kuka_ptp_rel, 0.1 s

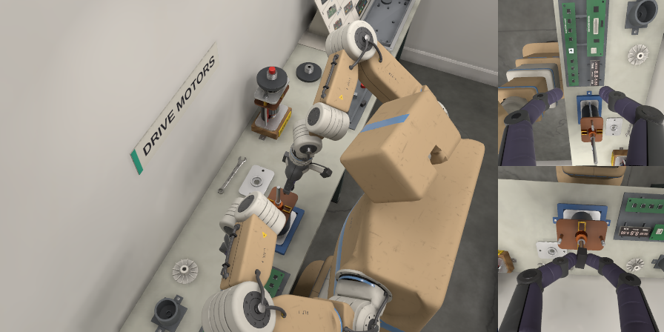R joints 134 1 -99 116 -67 27 116, 296 -52 283, 14 0 -99, -1 100 0, 7, tips 0 -12 146, 0 12 146. L joints 144 32 -112 127 -69 40 5, 295 220 316, 0 0 -100, 100 1 0, 46, tips 0 31 146, 0 -31 146. Torso joints 488. Base. Camera 60 588 1388, 28 -49 -83, -89 -45 -4

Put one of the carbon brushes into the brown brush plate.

R: PTP_REL {A1 -0.25, A2 -0.15, A3 -0.04, A4 0.19, A5 0.07, A6 -0.35, A7 0.28}
R: GRIP(0.0)
L: GRIP(46.1)
